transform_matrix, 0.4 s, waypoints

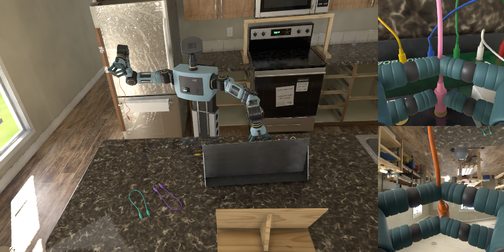R 478 -365 485, 79 22 -58, -26 96 0, 0, tips 19 -4 108, 19 5 108, -19 4 105, -19 -6 105. L 475 610 171, -11 17 -98, -41 89 20, 0, tips 19 4 107, 19 -6 107, -19 -10 107, -19 10 106. Base. Camera 1769 862 1146, -74 -41 -54, -43 90 -8
right matrix: -0.556 -0.264 0.788 0.478 -0.152 0.965 0.215 -0.365 -0.817 -0.001 -0.576 0.485; gripper: 0.000; thumb: 0.019 -0.004 0.108; index: 0.019 0.005 0.108; middle: -0.019 0.004 0.105; ring: -0.019 -0.006 0.105
left matrix: -0.906 -0.410 -0.111 0.475 -0.423 0.889 0.172 0.610 0.028 0.203 -0.979 0.171; gripper: 0.000; thumb: 0.019 0.004 0.107; index: 0.019 -0.006 0.107; middle: -0.019 -0.010 0.107; ring: -0.019 0.010 0.106
base: 0.000 0.000 0.000

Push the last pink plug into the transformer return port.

right matrix: -0.557 -0.264 0.787 0.478 -0.153 0.964 0.215 -0.365 -0.816 0.000 -0.578 0.485; gripper: 0.001; thumb: 0.019 0.008 0.097; index: 0.019 -0.013 0.090; middle: -0.019 -0.009 0.093; ring: -0.019 0.008 0.093
left matrix: -0.905 -0.410 -0.110 0.488 -0.424 0.889 0.174 0.615 0.027 0.204 -0.979 0.171; gripper: 0.001; thumb: 0.019 -0.007 0.097; index: 0.019 0.011 0.091; middle: -0.019 0.007 0.091; ring: -0.019 -0.007 0.091
